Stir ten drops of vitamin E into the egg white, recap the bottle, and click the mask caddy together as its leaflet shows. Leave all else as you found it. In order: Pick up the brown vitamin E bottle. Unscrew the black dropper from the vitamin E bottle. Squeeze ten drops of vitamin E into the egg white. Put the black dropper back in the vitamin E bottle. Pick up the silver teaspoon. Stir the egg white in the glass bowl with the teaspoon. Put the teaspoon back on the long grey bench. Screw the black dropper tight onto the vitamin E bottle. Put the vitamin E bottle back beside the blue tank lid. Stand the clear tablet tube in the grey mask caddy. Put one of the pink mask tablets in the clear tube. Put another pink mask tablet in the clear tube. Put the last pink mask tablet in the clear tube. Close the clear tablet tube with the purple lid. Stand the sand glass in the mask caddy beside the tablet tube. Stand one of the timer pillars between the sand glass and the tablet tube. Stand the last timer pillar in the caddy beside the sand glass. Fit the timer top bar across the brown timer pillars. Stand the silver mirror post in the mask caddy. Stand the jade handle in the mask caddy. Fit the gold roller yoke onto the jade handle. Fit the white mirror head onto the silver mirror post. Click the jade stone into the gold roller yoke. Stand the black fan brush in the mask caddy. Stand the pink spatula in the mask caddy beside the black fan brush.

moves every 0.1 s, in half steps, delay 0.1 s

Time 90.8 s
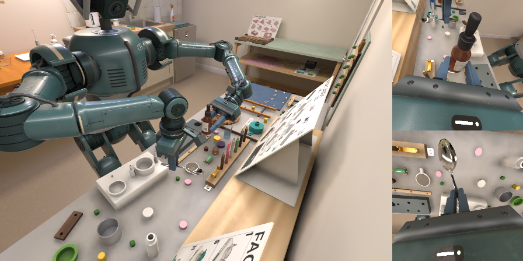C535 R489613360500600499472499404007e422554326 L513607404434547442434500575035e534563508

R507598510
R507598510
R505584506
R504566505
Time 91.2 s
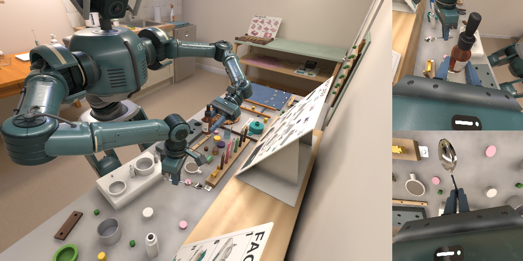C535 R491636362499600499472499404007e426565328 L513607404434547442434500575035e534563508

R501548502
R500536500
R500518500
hold
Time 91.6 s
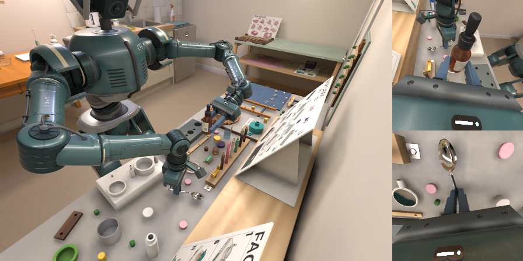C535 R491646362500600499472499404007e427569329 L513607404434547442434500575035e534563508

hold
R500500500
R500500500
hold
